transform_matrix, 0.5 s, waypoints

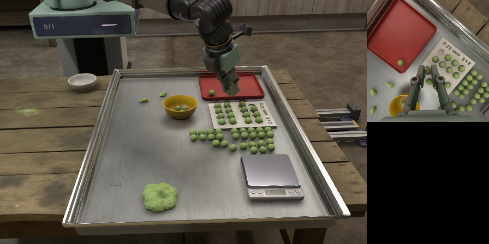R 536 493 69, -23 27 -93, 76 65 0, 15. Camera 1375 341 494, -85 3 -53, 4 100 -2
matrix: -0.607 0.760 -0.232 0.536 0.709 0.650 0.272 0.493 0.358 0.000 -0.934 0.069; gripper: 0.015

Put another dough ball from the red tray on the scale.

matrix: -0.477 0.860 -0.180 0.737 0.803 0.510 0.309 0.522 0.358 0.002 -0.934 0.070; gripper: 0.014
